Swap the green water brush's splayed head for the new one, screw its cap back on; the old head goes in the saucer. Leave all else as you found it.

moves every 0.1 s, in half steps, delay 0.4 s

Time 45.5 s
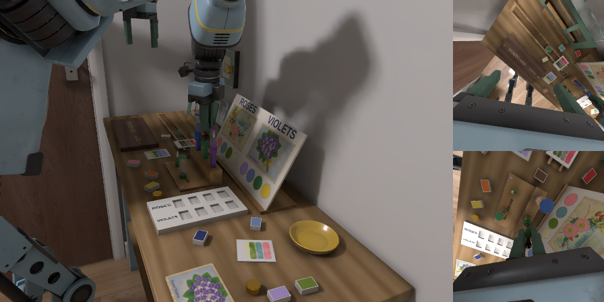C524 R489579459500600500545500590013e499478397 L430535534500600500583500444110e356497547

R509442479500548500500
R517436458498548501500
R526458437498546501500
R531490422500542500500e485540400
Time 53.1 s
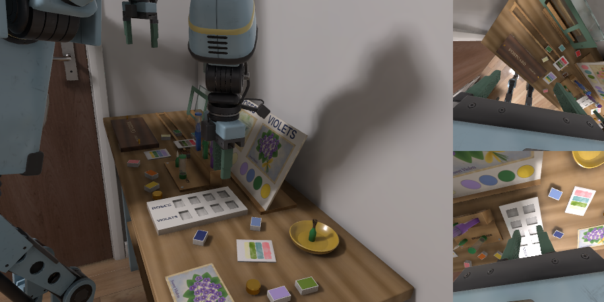C524 R499588413500600500540500409033e487469369 L430535534500600500583500444110e356497547

R453498580502500499500e528522573
R448498584
R442500591
R442500591
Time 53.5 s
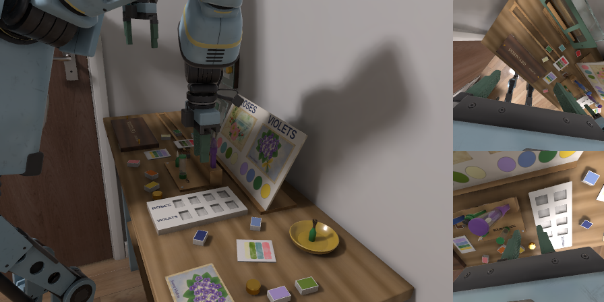C524 R488588430500600499540500408033e495479376 L430536534499600500583500444110e356497547

R448510578
R461526557
R478536535e504534552 Le500500500
R492532516e508542518
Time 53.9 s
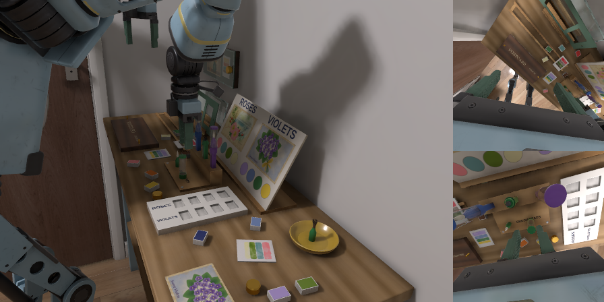C524 R477588448500600499540499408033e500480397 L430535534500600500583500444110e356497547

R500522504e507528501
Re502512499
hold
hold
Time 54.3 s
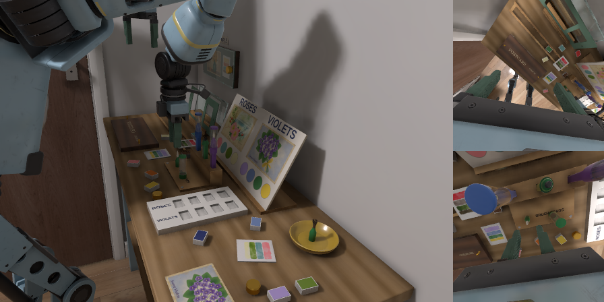C524 R467594462500600500540500408033e499483417 L430536534500600500583500444110e356497547

hold
hold
R504512500
R508526503
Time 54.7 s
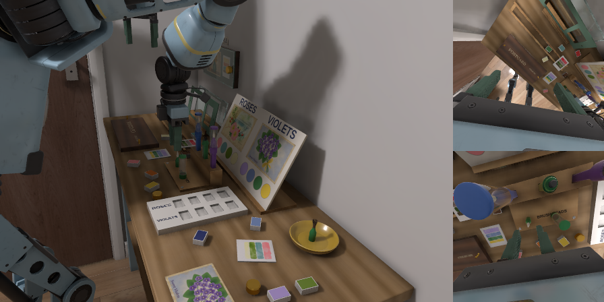C524 R467596462500600500540500408033e500487417 L430535534500600500583500444110e356496547

R508540503
R505546502
R503544501
R500534500
